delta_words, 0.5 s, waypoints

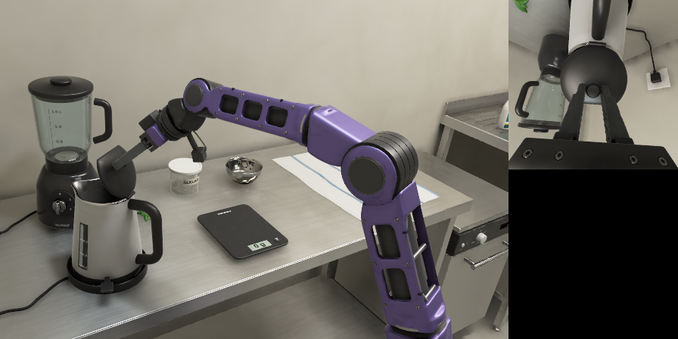R -227 481 955, -69 69 22, -29 1 -96, 24. Camera 775, 4 45 89, 100 -9 0

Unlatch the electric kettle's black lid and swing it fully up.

R right 25 near 8 tipaway 1 tipleft 3 close 2
